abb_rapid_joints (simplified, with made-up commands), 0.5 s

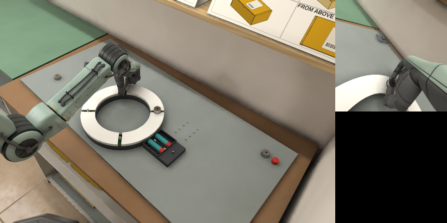R joints -2 17 95 17 -78 -27, 662 92 808, 1 -1 -100, 87 50 0, 15, tips 22 32 129, 23 81 130, 8 52 89, -13 48 80. Torso joints 615. Base. Camera 168 -549 1510, 53 45 -72, 68 -73 5
MoveAbsJ [-1.8,16.5,94.6,16.5,-77.6,-26.8], v10, fine, tool0;
g_MoveTo 15.2;
Set_thumb [22.2,32.0,128.7];
Set_index [22.9,80.6,130.5];
Set_middle [8.2,52.0,89.5];
Set_ring [-13.3,48.3,79.6];
Set_torso [614.9];
Set_base [0.0,0.0,0.0];

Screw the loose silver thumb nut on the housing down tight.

MoveAbsJ [2.8,27.1,78.1,34.8,-91.5,-66.2], v150, fine, tool0;
g_MoveTo 15.0;
Set_thumb [22.3,31.5,128.5];
Set_index [22.9,80.8,130.4];
Set_middle [8.2,52.2,89.0];
Set_ring [-13.2,48.3,79.8];
